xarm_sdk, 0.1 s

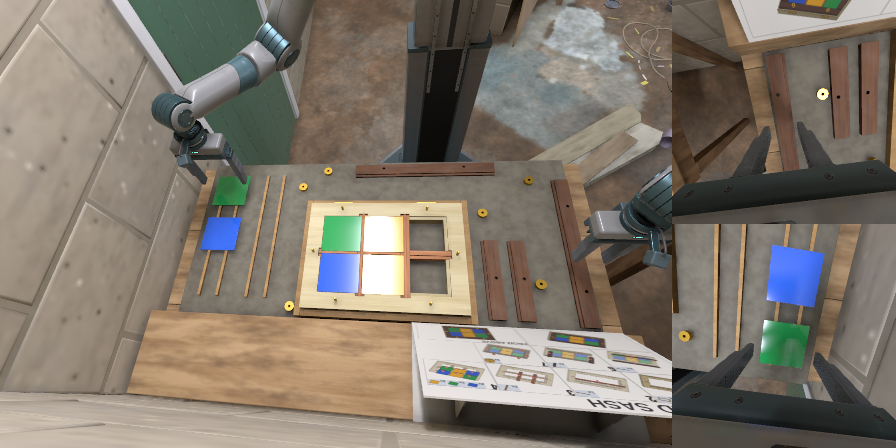R 351 -634 92, 0 0 -100, 0 -100 0, 110. L 562 270 92, 0 0 -100, -1 -100 0, 49. Base. Camera 880 -162 881, -44 -15 -89, -8 99 -13
right.set_servo_cartesian([351.1, -634.2, 92.4, 179.9, -0.1, -0.1])
right.set_gripper_position(732)
left.set_servo_cartesian([561.7, 269.7, 92.1, -179.9, 0.0, -0.5])
left.set_gripper_position(324)
base.move(0.0, 0.0, 0.0)

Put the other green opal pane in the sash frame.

right.set_servo_cartesian([353.9, -633.8, 79.0, 179.9, -0.1, -0.1])
left.set_servo_cartesian([561.6, 269.6, 92.2, -179.9, 0.0, -0.5])
base.move(0.1, 0.0, 0.0)
